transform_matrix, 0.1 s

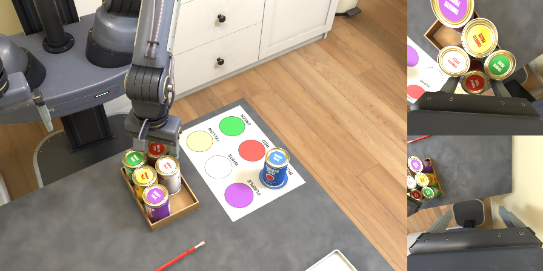R 443 -134 239, 0 0 -100, 0 -100 0, 110. L 466 120 61, -1 0 -100, -64 -77 1, 70. Camera 1048 -17 874, -57 24 -79, 41 91 -1
right matrix: 1.000 0.000 -0.002 0.443 0.000 -1.000 -0.001 -0.134 -0.002 0.001 -1.000 0.239; gripper: 0.110
left matrix: 0.768 -0.640 -0.006 0.466 -0.640 -0.768 -0.002 0.120 -0.003 0.006 -1.000 0.061; gripper: 0.070

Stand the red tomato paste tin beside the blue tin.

right matrix: 1.000 0.000 -0.001 0.443 0.000 -1.000 -0.001 -0.134 -0.001 0.001 -1.000 0.240
left matrix: 0.769 -0.640 -0.006 0.466 -0.640 -0.769 -0.002 0.121 -0.003 0.006 -1.000 0.062; gripper: 0.040
